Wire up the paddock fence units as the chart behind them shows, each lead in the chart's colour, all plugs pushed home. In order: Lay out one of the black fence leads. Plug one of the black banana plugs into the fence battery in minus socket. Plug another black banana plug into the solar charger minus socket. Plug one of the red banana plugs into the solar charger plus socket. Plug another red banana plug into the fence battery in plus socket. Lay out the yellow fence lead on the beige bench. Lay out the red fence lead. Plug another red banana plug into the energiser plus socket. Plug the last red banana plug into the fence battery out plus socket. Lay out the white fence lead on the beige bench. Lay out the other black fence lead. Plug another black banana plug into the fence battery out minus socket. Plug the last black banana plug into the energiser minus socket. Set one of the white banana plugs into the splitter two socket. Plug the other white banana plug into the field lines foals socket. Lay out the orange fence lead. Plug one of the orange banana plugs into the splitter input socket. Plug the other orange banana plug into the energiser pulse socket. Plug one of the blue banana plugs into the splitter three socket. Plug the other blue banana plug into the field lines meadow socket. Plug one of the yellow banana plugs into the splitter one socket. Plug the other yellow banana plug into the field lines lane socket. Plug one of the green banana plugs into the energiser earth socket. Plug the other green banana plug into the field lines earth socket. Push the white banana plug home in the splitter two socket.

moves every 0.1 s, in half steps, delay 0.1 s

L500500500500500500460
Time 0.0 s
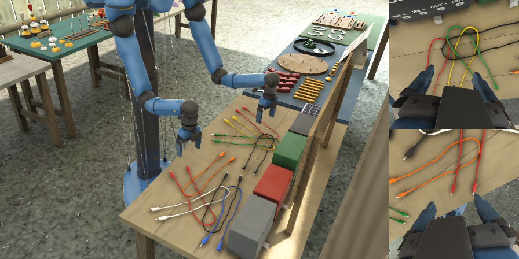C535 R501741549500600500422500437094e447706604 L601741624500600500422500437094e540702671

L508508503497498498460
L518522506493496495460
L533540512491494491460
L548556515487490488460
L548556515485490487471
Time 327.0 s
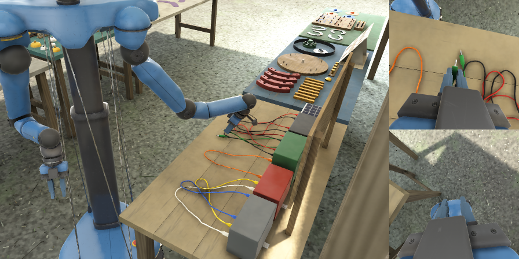C535 R376744477510591461403500474030e315707556 L552753610467592522555500583013e496698574

L528496464500570500500
L528500464500568500500
L528500464500568500500
L528500461500570500500
L529498459500570500500
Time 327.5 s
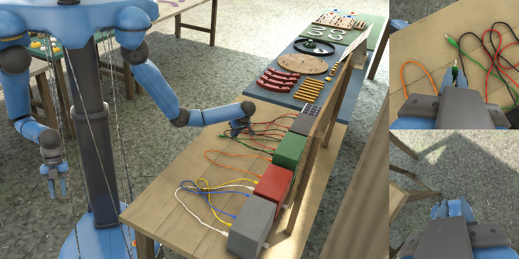C535 R376744477510591461403500474030e315707556 L559752600487592538595500532013e489704565

L529498459500568500500
L529500459500568500500
L530500458500570500500
L530500458498570499500
L529500457497568500500
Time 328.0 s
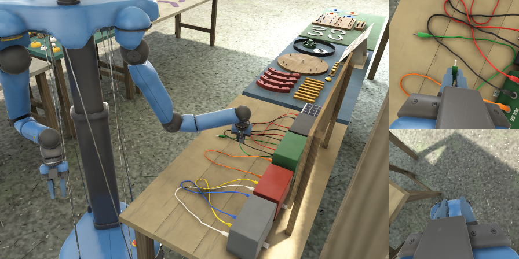C535 R376744477510591461403500474030e315707556 L568752589513592538594500467013e481708561

L527498455499568502500
L525498454500570500500
L527500453500570500500
L527500453500568500500
L525500454500568500500
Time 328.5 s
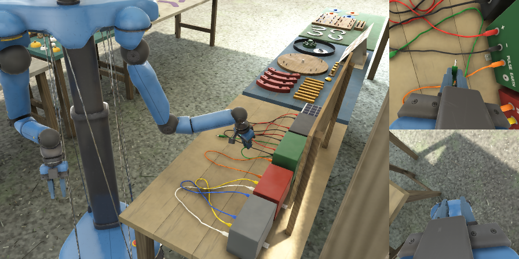C535 R376744477510591461403500474030e315707556 L576751575534592520549500413013e477710559

L524500453500570500500
L524498453499570502500
L522498452499570502500
L522500452500568500500
L531512451500566500500
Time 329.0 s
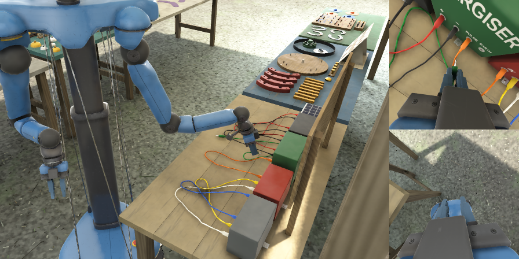C535 R376744477510591461403500474030e315707556 L582751563539592497492500400013e479709560

L535524451499562502500
L535530461500546500500
L530530475498526499500
L517518487498512499500
hold
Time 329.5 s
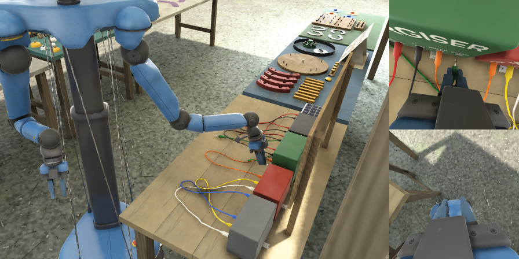C535 R376744477510591461403500474030e315707556 L590758553534592481452499412013e490704560

hold
L499498502
hold
L501500498
L503502495502500501500
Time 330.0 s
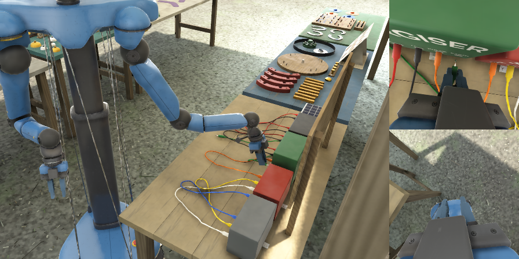C535 R376744477510591461403500474030e315707556 L590758553534592481451500413013e490703560

L505502493
L506500495
L509498494
L516498492
L520498490
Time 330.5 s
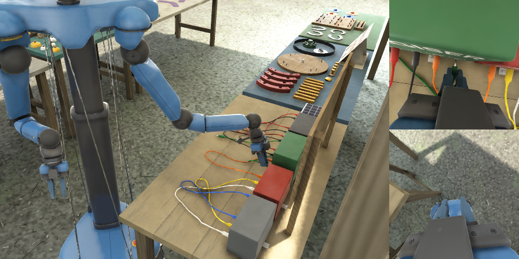C535 R376744477510591461403500474030e315707556 L593758551533592481451500413013e493702559

L524500487500500497500
L528500485
L529498484498500496500
L527498487497500493500
L527498487
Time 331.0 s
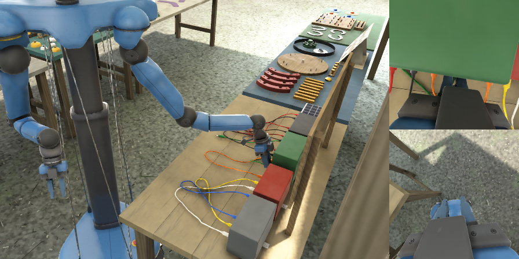C535 R375744478511591461403500474030e315707556 L596758549533593481451500413012e497699559

L519498494499500494500
L504500501500500497500
L497500505500500500500
L496500502500500500500
hold
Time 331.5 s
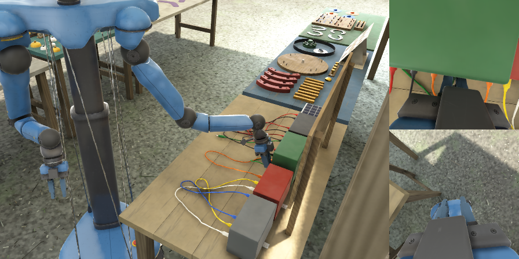C535 R377744477510591461403500474030e315707556 L596758549533592481450500413012e496700558

hold
hold
L499500502500500500518
hold
hold
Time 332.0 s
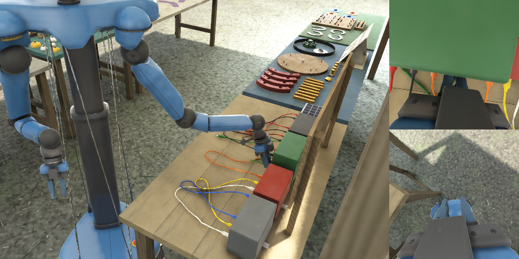C535 R376744477510591461403500474030e315707556 L596758549534592481451500413012e496700558

hold
hold
hold
L498488499
L498470499
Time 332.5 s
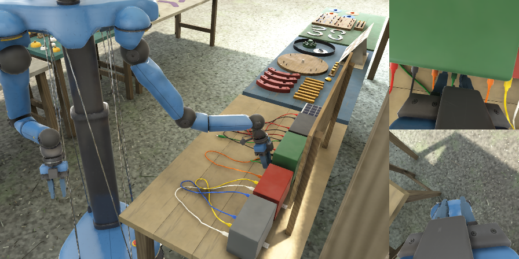C535 R376744477510591461403500474030e315707556 L595758550534592481451500413030e496700559

L489452505
L475442514
L467446518
L467458518
L475474514
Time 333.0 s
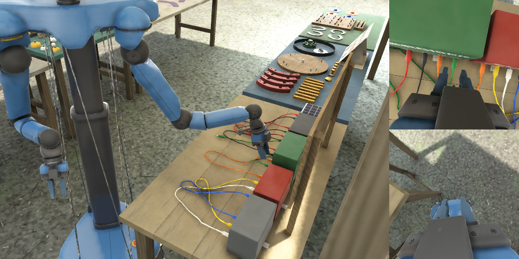C535 R376744477510591461403500474030e315707556 L589744553534592481451500413030e490703560

L490488507
hold
hold
L501500498
hold
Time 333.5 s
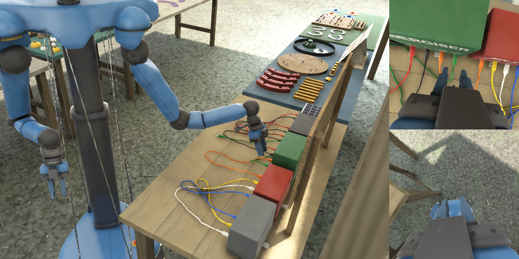C535 R376744477510591461403500474030e315707556 L588743554534592481451500413030e489704560

hold
L500498500
hold
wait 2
R500498500 L493500517500476500500
L484502536500452500500
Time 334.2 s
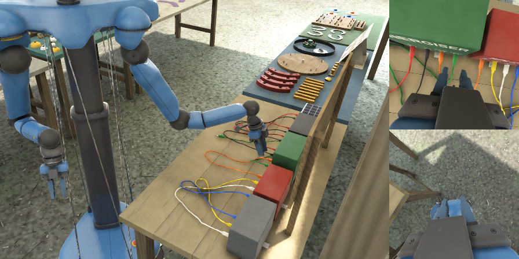C535 R376744477510591461403500474030e315707556 L588743554534592481451500413030e490704560

L479504546500438500500
L477504550500432500500
L476504551500430500500
R500498500 L477504550501432498500
L474506550500432500500
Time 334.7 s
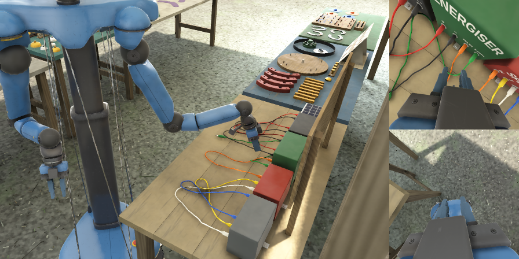C535 R376744477510591461403500474030e315707556 L582744567538592505512500401030e481708560

L474506550500430500500
L471506551500430500500
L472506549500430500500
L472506549500430500500
L469506549501430498500
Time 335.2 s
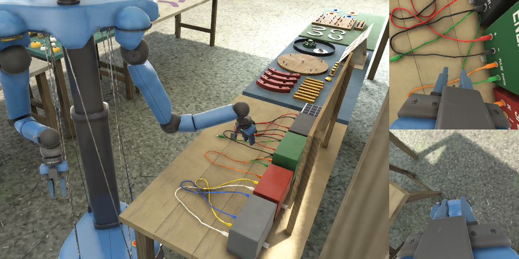C535 R376744477510591461403500474030e315707556 L575745579529592525565500424030e480708560

L468508548503430500500
L469508547502430501500
L470506545500432500500
L470506545500432500500
L469508547500430500500
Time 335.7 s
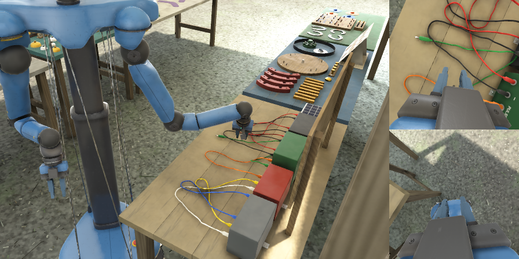C535 R376744477510591461403500474030e315707556 L566748594505592539599500487030e485706562

L469508544500430500500
L468508541500432500500
L468508541500432500500
L471508541502430501500
L469508539502430501500
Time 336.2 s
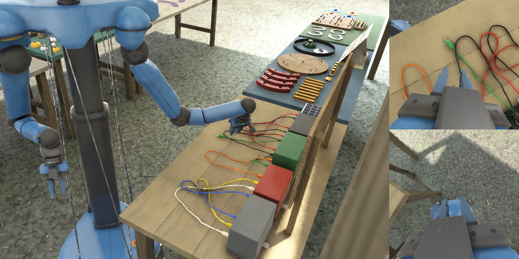C535 R376744477510591461403500474030e315707556 L558750605482592535589500545030e490703567

L469510539500432500500
L472510539500432500500
L473510537500430500500
L472510536500432500500
L476508534500436500500
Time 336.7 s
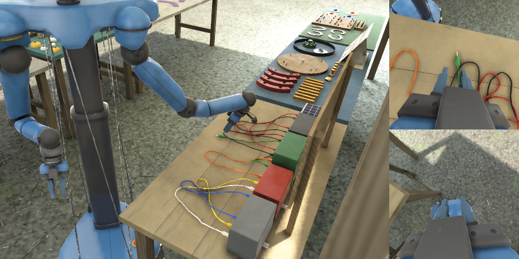C535 R376744477510591461403500474030e315707556 L550753615463592517543500590030e497697577

L481506530500444500500
L487504518502468501500
hold
hold
hold
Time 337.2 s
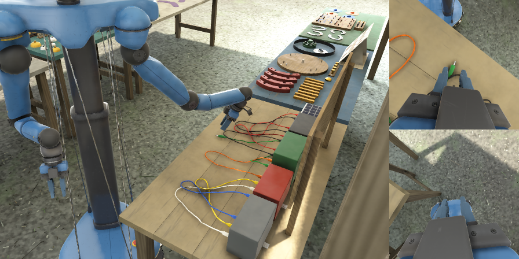C535 R376744478510591461403500474030e315707556 L545754622459591502505500600030e499693584

hold
hold
L489516502498512499489
L478532504498526499500
L472542505500530500500
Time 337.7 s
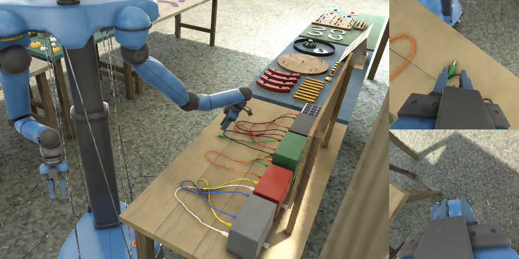C535 R376744477510591461403500474030e315707556 L545756622460591503509500600030e498694584

L476544503501528498500
L484542501501518498500
L496534499
L508524499
L518516496
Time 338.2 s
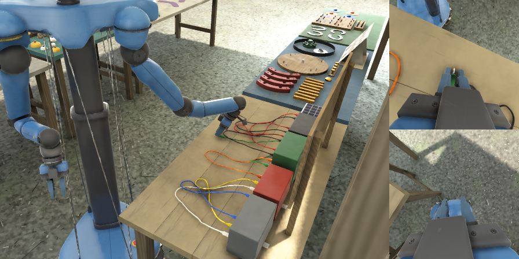C535 R376744477510591461403500474030e315707556 L540767622462592511528500596019e492699581

L522508494
L522504494500500500481
L515502496
hold
hold
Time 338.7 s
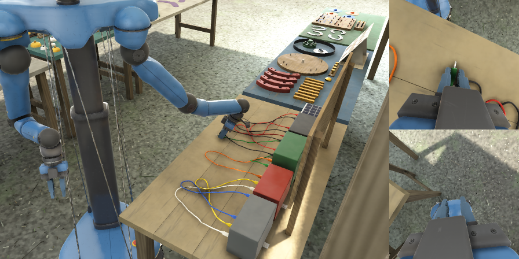C535 R376744477511591461403500474030e315707556 L544769621461592511528500596019e497695582

hold
hold
hold
hold
L500478500500504500500
L501454498500512500500
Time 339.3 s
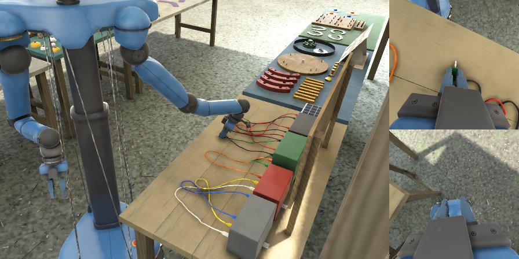C535 R376744477510591461403500474030e315707556 L545769621461592511528500596012e498695582

L500432486500524500500
L498422469500538500500
L498440444500552500500
L498466420499562502500
L500488407500568503500
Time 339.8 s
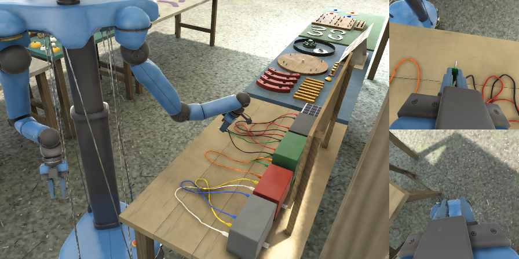C535 R376744477510591461403500474030e315707556 L545752612469592523559500581012e489702574

R500500500 L503498404502570501500
L503500404500570500500
L501500402497568500500
L501500402499568502500
L503500404500568500500
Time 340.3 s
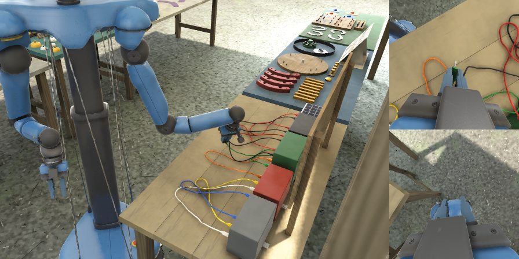C535 R376744477510591461403500474030e315707556 L546751585489592538596500527012e475710560

L504500402498568499500
L503500399497568500500
L505500397499568502500
L505500397500568500500
L502500398498568499500
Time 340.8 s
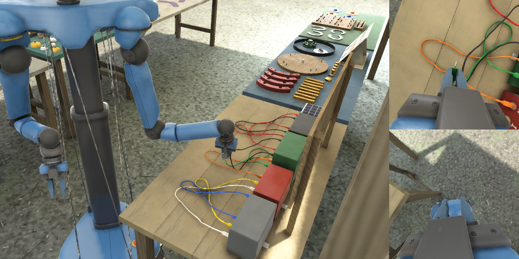C535 R376744477510591461403500474030e315707556 L547751557515592537593500463012e463713554

L502498398497568500500
L501500395497568500500
L501500395500568500500
L500500394500568500500
L500500394499568502500
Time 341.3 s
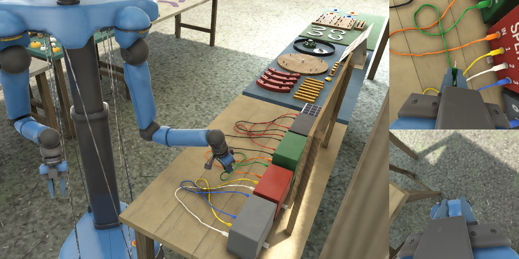C535 R376744477510591461403500474030e315707556 L547751529534592521551501414012e457714552

L500498394497568500500
L498498393497568500500
L498500393499568502500
L500502394499568502500
L507510401499564502500
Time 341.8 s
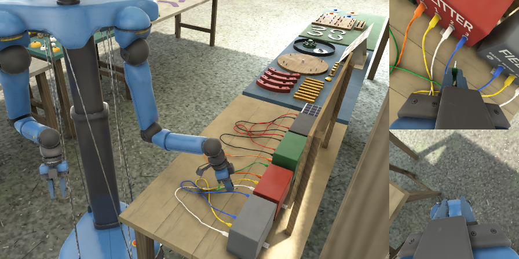C535 R376744477510591461403500474030e315707556 L546751499539592496488500401012e459713548

L516522416500556500500
L524530443498540499500
L527530470498524499500
L518518488500510500500
hold
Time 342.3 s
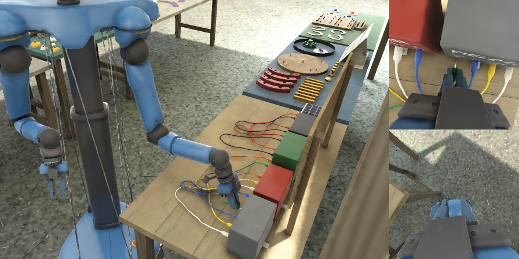C535 R376744477510591461403500474030e315707556 L551758482534592481451500413012e467711542

hold
hold
hold
hold
L502502501
hold
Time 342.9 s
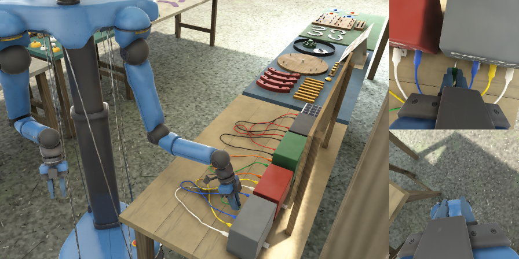C535 R376744477510591461403500474030e315707556 L551758482534592481451500413012e468711541

hold
hold
L500500497
L500500493499502502500
L501500491
L503500495
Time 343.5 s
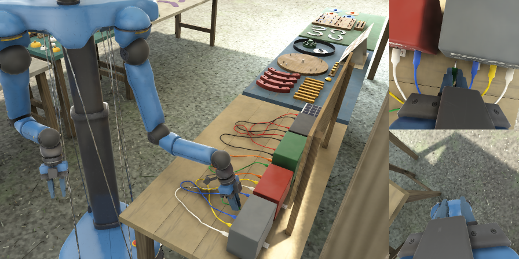C535 R376744477510591461403500474030e315707556 L552758482534592481451500413012e468711541

L511500495
L519500491
L521500488
L525496486498500496500
L529496484496500495500
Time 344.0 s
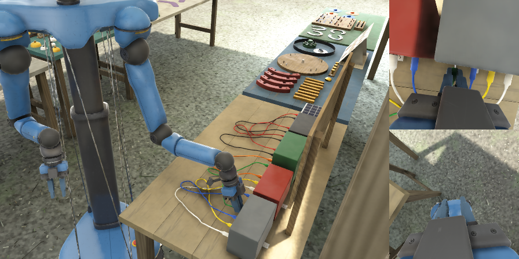C535 R376744477510591461403500474030e315707556 L555759480533593481450500413012e471709538

L532496483496500492500
L530496482
L522496486
L509496494498500496500
L496496502498500499500
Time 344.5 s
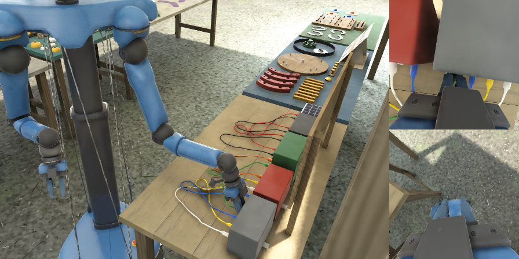C535 R375743478511591461403500474030e315707556 L557759479533592481450500413012e474708537

L493496503
hold
hold
hold
L496496502498500499518
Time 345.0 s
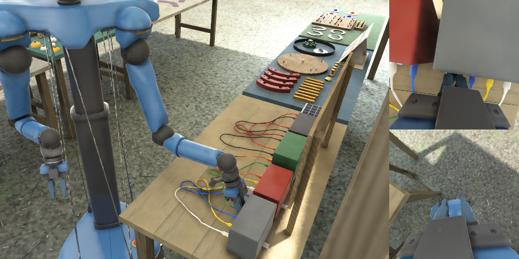C535 R376744477510591461403500474030e315707556 L557759479533592481450500413012e473709538

hold
L496496502500500500500
hold
hold
hold
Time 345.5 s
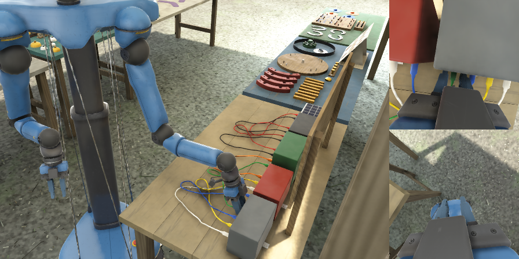C535 R376744477510591461403500474030e315707556 L556758479533592481450500413030e472709538

L500498500
L493478503
L484454508
L459436523
L434432537
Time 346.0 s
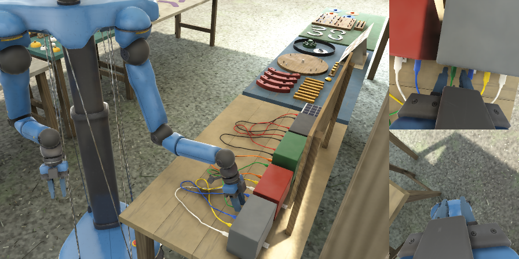C535 R376744477510591461403500474030e315707556 L554753480533592480450499413030e471709539

L417434547
L412440550
L428454542
L449470527
L472486515
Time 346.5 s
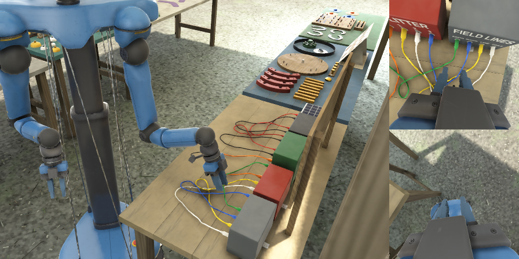C535 R376744477510591461403500474030e315707556 L534736491534592480450499413030e457714548

hold
hold
hold
L531504515
L564512531500500497500
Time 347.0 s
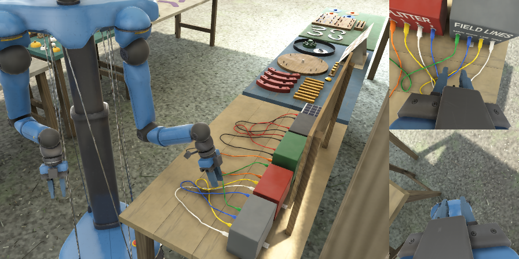C535 R376744477510591461403500474030e315707556 L532735493533592480450500413030e456714550

L590520542
L607528547498498496500
L612534550498498496500
L607536550498500496500
L592534544
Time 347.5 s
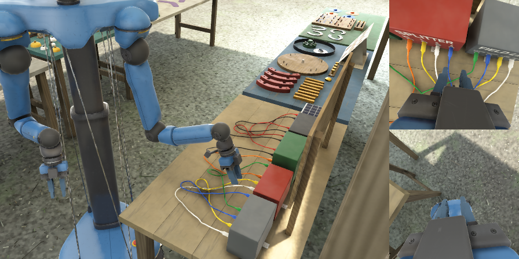C535 R376744477510591461403500474030e315707556 L555741504535591480451499413030e466712548

L572528534500498497500
L539516518
L513504507
L500498500
hold
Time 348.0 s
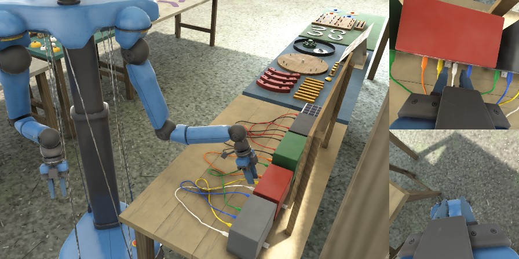C535 R376744477510591461403500474030e315707556 L571747511537591479451499413030e475710548

hold
hold
L505516493501502498492
L508532489
L508538489
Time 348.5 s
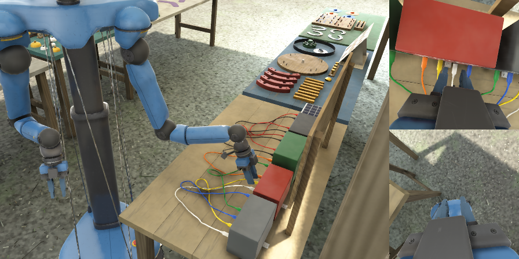C535 R376744477510591461403500474030e315707556 L571750510537590479451500413030e475710548

L505536493
L501532498
L500528500500502500478
L500516500
L500506500
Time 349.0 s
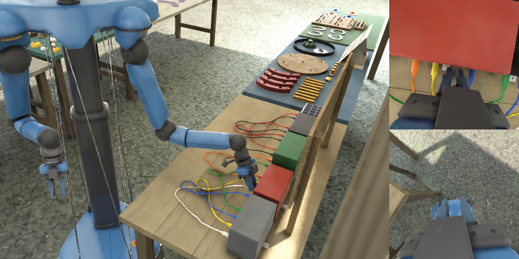C535 R376744477510591461403500474030e315707556 L573758509538590479450501413013e475709547

hold
hold
hold
hold
L500506500501498506500
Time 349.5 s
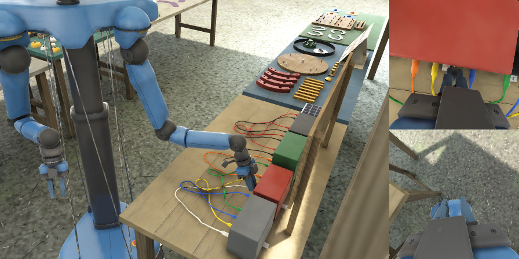C535 R376744477511591461403500474030e315707556 L573758509538590479450501413012e475709547

L500504500503498510500
L505504496
L510504493
L521502488500500497500
L530502482496500495500
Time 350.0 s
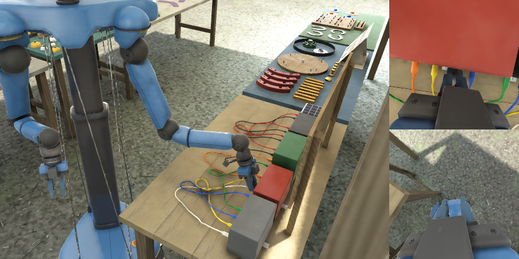C535 R376744478511591461403500474030e315707556 L573758509533592481451500413012e478708546

L532502483
L524502487
L509502494498500496500
L497502500500500497500
L493502503
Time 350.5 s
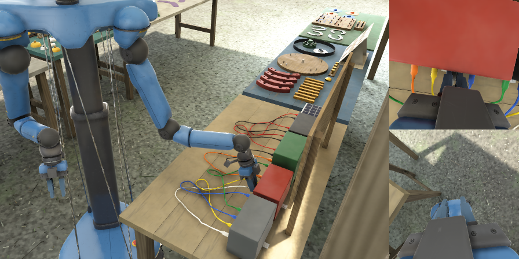C535 R376744478511591461403500474030e315707556 L574758509533592481451500413012e479708546

L494502501500500500500
hold
hold
L497502500499502502518
hold
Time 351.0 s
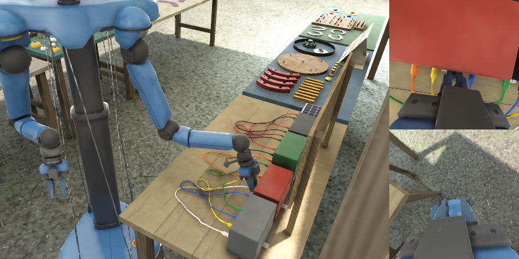C535 R376744477510591461403500474030e315707556 L574758509534592481451500413012e478708546

hold
R500500500
L497500500
hold
L500496500
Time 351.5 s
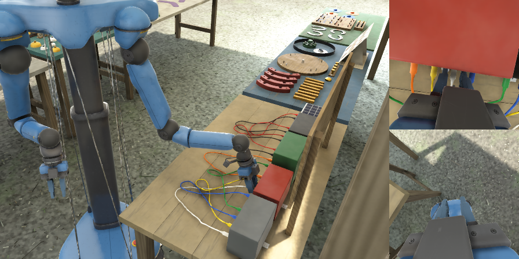C535 R376744477510591461403500474030e315707556 L573758509533592480450499413030e478708546

L499480502
L496460502
L483448510
L470442518
L466450520
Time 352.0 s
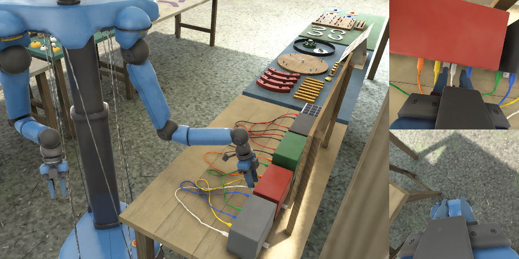C535 R376744477510591461403500474030e315707556 L570749510533592480450499413030e477709547

L468464517
L481482509
hold
hold
hold
